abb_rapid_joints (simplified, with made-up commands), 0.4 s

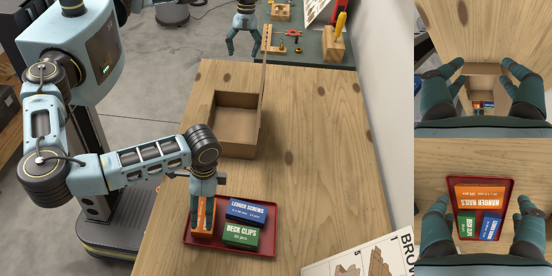R joints 83 68 -86 101 -93 88 120, 472 -338 932, 0 0 -100, -6 100 0, 112, tips 19 -66 131, 19 66 131, -19 66 131, -19 -66 131. L joints 72 52 -55 94 -91 103 41, 503 243 1021, 0 -21 -98, 100 3 0, 63, tips 19 40 131, 19 -40 131, -19 -40 131, -19 40 131. Torso joints 692. Base. Camera 575 -799 1675, -14 67 -73, 98 18 -2
T_ROB_R: MoveAbsJ [83.2,68.0,-86.3,101.0,-93.1,87.8,119.6], v10, fine, tool0;
T_ROB_R: g_MoveTo 111.7;
T_ROB_R: Set_thumb [18.8,-65.7,131.2];
T_ROB_R: Set_index [18.6,66.3,131.0];
T_ROB_R: Set_middle [-18.6,65.7,130.9];
T_ROB_R: Set_ring [-18.6,-65.9,131.2];
T_ROB_L: MoveAbsJ [71.7,52.0,-55.4,94.0,-90.7,102.6,41.1], v10, fine, tool0;
T_ROB_L: g_MoveTo 63.2;
T_ROB_L: Set_thumb [18.5,39.9,131.3];
T_ROB_L: Set_index [18.6,-39.5,131.0];
T_ROB_L: Set_middle [-18.6,-39.9,130.9];
T_ROB_L: Set_ring [-18.6,39.8,131.1];
Set_torso [692.2];
Set_base [0.0,0.0,0.0];

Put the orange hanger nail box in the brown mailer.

T_ROB_R: MoveAbsJ [80.9,68.5,-87.4,100.3,-94.4,84.8,119.1], v30, fine, tool0;
T_ROB_R: Set_thumb [18.7,-65.8,131.2];
T_ROB_R: Set_index [18.6,66.2,131.1];
T_ROB_R: Set_middle [-18.6,66.1,130.8];
T_ROB_R: Set_ring [-18.6,-65.4,131.6];
T_ROB_L: MoveAbsJ [71.7,52.0,-55.5,93.9,-90.7,102.7,41.2], v10, fine, tool0;
T_ROB_L: g_MoveTo 63.6;
T_ROB_L: Set_thumb [18.5,40.1,131.3];
T_ROB_L: Set_index [18.6,-39.9,131.0];
T_ROB_L: Set_middle [-18.6,-40.2,131.0];
T_ROB_L: Set_ring [-18.6,39.6,131.0];
Set_base [0.1,0.0,0.0];
